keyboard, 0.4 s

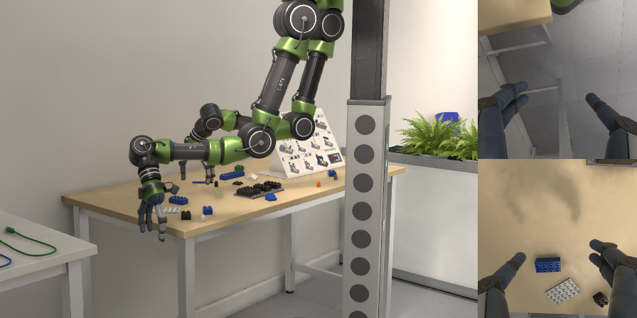R -153 447 2127, 1 100 0, 84 -1 -55, 98, tips 0 -58 145, 12 57 147, -12 57 147. L -244 509 1676, 0 100 0, 53 0 -85, 88, tips 0 53 145, 12 -52 146, -12 -52 146. Base. Camera 1310, 0 17 98, 100 0 0

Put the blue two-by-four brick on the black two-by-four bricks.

R> a36 f17 s23 e1
